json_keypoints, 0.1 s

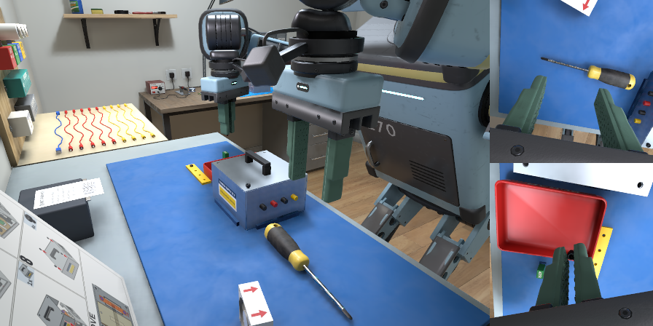R 488 -174 143, 0 1 -100, 91 41 0, 8. L 561 224 203, 0 0 -100, 2 -100 0, 50. Base. Camera 779 472 365, -42 -81 -40, -88 47 -1
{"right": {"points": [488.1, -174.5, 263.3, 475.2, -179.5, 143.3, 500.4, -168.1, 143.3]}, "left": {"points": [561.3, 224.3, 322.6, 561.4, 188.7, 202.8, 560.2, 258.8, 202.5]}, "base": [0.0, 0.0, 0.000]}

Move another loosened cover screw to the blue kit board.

{"right": {"points": [500.8, -189.4, 256.3, 490.8, -188.9, 136.3, 510.8, -188.3, 136.3]}, "left": {"points": [561.2, 224.2, 322.3, 561.2, 188.6, 202.4, 560.0, 258.7, 202.1]}, "base": [0.1, -0.1, 0.000]}
